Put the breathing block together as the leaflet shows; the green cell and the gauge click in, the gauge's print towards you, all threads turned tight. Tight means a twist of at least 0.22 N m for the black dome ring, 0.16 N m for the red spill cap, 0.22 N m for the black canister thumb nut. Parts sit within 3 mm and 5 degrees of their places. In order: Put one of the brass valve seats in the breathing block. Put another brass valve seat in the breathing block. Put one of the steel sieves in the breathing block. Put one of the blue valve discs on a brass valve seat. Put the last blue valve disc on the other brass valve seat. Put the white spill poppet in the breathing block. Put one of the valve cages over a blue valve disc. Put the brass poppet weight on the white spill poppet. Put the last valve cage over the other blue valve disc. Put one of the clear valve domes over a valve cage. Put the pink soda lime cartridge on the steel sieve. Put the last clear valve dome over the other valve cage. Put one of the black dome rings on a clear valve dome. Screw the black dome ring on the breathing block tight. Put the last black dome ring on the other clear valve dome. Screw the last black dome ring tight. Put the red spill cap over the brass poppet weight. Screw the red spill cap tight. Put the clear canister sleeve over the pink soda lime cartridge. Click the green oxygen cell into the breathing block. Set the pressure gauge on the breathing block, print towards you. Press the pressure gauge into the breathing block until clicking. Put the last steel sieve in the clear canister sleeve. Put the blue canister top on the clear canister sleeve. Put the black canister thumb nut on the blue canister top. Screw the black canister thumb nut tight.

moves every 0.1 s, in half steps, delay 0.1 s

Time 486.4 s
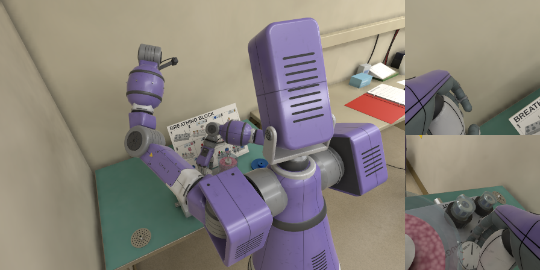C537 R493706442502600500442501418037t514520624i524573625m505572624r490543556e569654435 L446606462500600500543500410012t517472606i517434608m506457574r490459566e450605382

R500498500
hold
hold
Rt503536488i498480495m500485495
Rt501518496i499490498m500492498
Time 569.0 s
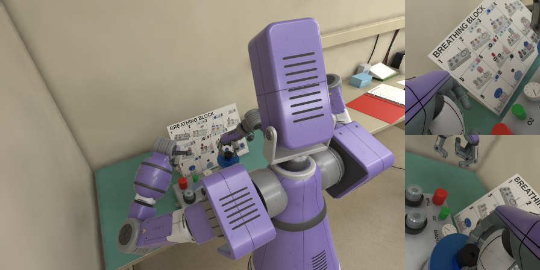C537 R519679445500600498406500533028t513525624i524568625m506568625r490540564e612603444 L461674425500600500505500400019t517477607i517430608m506456574r490460566e441660338

R500500500500530500500t508534486i497481494m499481492r500500497
R500500502500530500500r500500497
R500500500500500500500t511534486r500500497
Rt514534486r500501497
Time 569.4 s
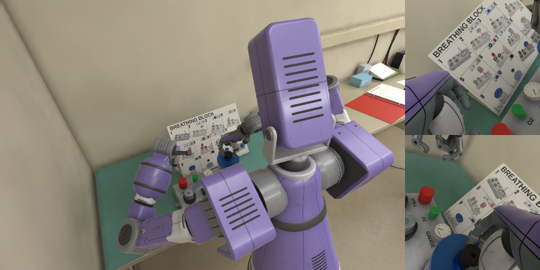C537 R518679445499600498414500551026t508526623i524566625m506568625r490540560e610605445 L461674425500600500505500400019t517477607i517430608m506456574r490460566e441660338

hold
hold
Rt513535486r500501498
Rt513533487i497483494m500482493
Rt507517496i499492498m500491497r500501500 L500490500t499505500i499494500
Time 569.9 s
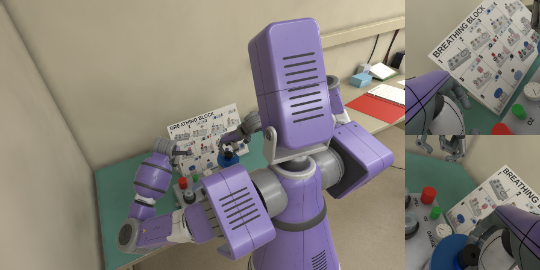C537 R518679445499600498411500546026t510526624i524567625m506568625r490542556e611604445 L461674425500600500505500400019t517477607i517430608m506456574r490460566e441660338

Rt499500500i501500500m499500500r500499501 L500476500t498511505i498489505
Rt500499500i500501500m499501500 L500464500t498513511i498487510
Rt500499500i499502500m500501500r500499501 L500464500
Rt501499500i499502500m500502500 L502474500t499505505i500496504
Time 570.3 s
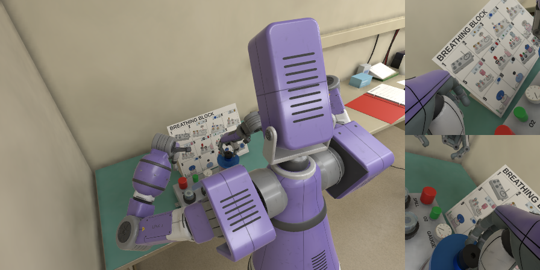C537 R518679445499600498412500547030t509524624i524569625m505570625r490541557e611604445 L461669425500600500505500400038t515489615i515417616m506456574r490460566e440658340

Rt501497500i500503500m500503500 Lt499501501
Rt503490500i500509500m500508500r500499504 L500496500t501500500
Rt504491500i500508500r500499506 Lt501500500
R500486500t504495501i500504500m501503500r500499506
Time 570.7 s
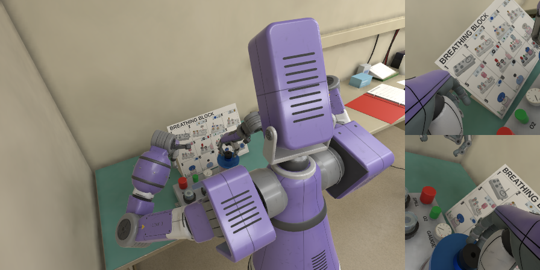C537 R519679445499600498412500547043t511518624i524576626m505576626r490540560e611605445 L461667425500600500505500400041t515491618i515415618m506456574r490460566e439657341

R500466500t502500501r500500504
R504440508t501496500i500504500m500504500
R510420516t501493500i500508500m500508500r500500502e522450482
R517404526e530444475
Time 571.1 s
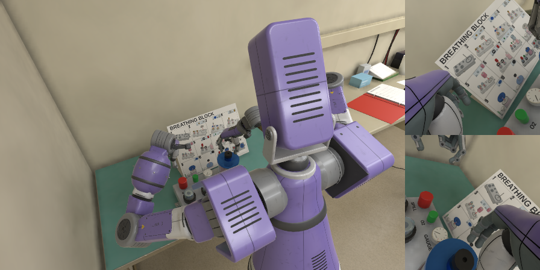C537 R519671446499600498412500547052t514513624i524580626m506580626r490540565e612601444 L461667425500600500505500400041t515492618i515415618m506456574r490460566e439657341

R521398532e533450473
R521400536
R519404536500498500500
R517420530
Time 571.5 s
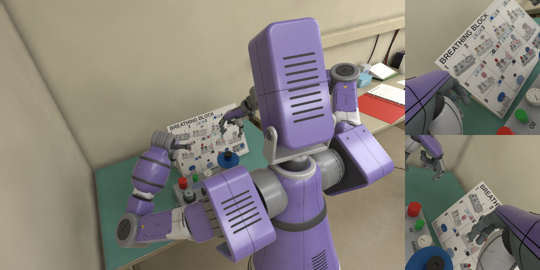C537 R523650452499600498412500547062t515508625i524586626m506586625r490540566e619591439 L461667425500600500505500400041t515492618i515415618m506456574r490460566e439657341

R514438522
R508464512
R502484506
hold
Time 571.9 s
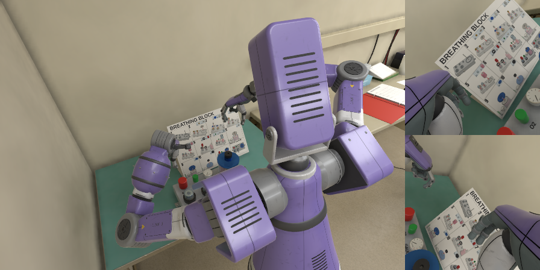C537 R525639456499600498411500546062t515508625i524586626m506586625r490540566e622589437 L461667425500600500505500400041t515492618i515415618m506456574r490460566e439657341

R500500500
hold
hold
hold
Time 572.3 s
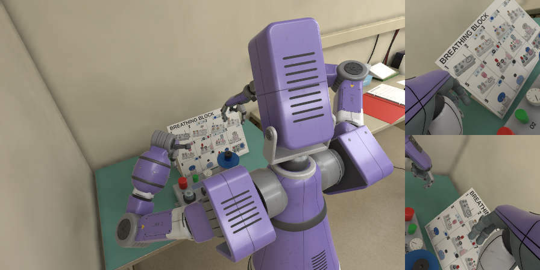C537 R526639456499600498411500546062t515508625i524586626m506586625r490540566e622589437 L461667425500600500505500400041t515492618i515415618m506456574r490460566e439657341

hold
hold
hold
hold
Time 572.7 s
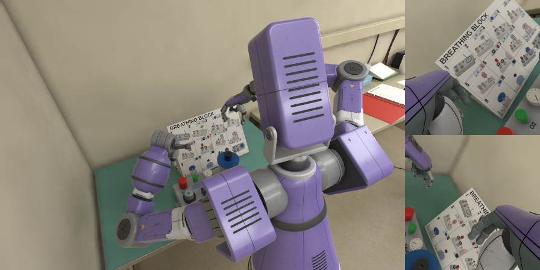C537 R525639456499600498411500546062t515508625i524586626m506586625r490540566e622589437 L461667425500600500505500400041t515492618i515415618m506456574r490460566e439657341

done
